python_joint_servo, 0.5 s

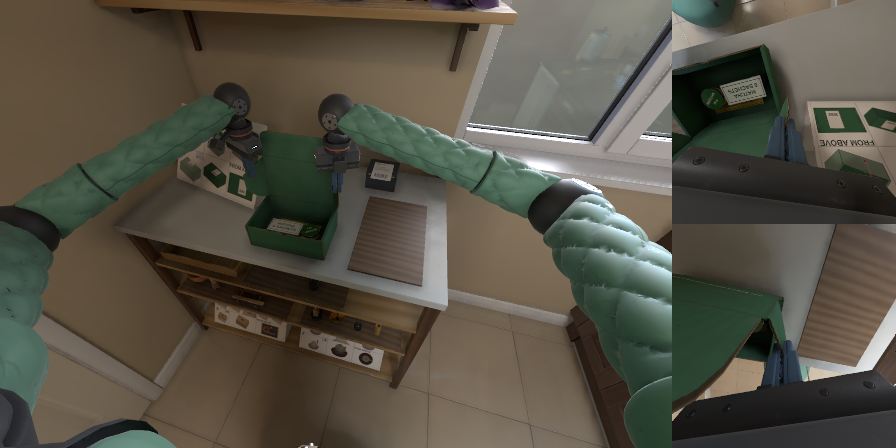R joints 75 17 -75 95 76 -101 57, 757 104 206, 0 0 -100, 32 -95 0, 2. L joints 60 53 -53 101 74 -105 7, 791 372 206, 1 0 -100, 55 84 1, 2. Torso joints 768. Base. Camera 147 17 670, 70 10 -70, 15 -99 0
right.servo_j([1.310, 0.295, -1.309, 1.663, 1.323, -1.766, 0.987])
right.gripper.move(0.002)
left.servo_j([1.054, 0.923, -0.928, 1.767, 1.289, -1.825, 0.124])
left.gripper.move(0.002)
torso.move(0.768)
base.move(0.000, 0.000, 0.000)

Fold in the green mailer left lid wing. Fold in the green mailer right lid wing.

right.servo_j([1.317, 0.269, -1.345, 1.707, 1.240, -1.741, 1.493])
right.gripper.move(0.000)
left.servo_j([0.983, 0.938, -0.875, 1.872, 1.227, -1.767, 0.620])
left.gripper.move(0.000)
